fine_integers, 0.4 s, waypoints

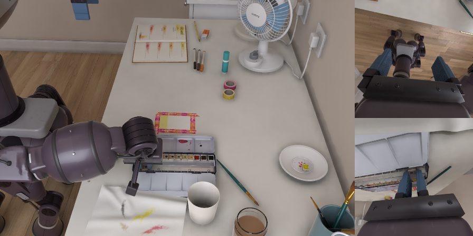R 646 -364 772, -4 40 -92, -100 -5 2, 15. L 457 -42 1045, 0 0 -100, 0 -100 0, 94. Camera 767 -985 1485, -4 74 -67, 100 6 0
64561,-36375,77150,-20591,19581,4490,1452,45737,-4175,104532,31409,9,6,9400

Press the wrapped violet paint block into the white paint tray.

64543,-36370,76661,-20577,19524,4447,2452,45754,-4178,104538,31412,-1,3,9400
